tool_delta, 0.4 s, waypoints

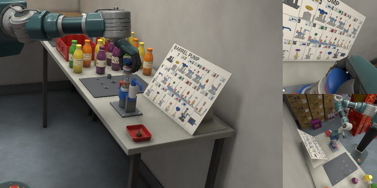R 5 567 1549, 1 100 -1, 98 -1 -17, 39, tips 15 18 124, 21 73 125, 4 73 125, -12 65 122, -28 68 109. Base. Camera 763, 4 40 91, 99 -11 0

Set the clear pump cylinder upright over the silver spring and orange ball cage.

R498502501500498586485t502535489i499480495m501485495r500500500l500501500 B500500500
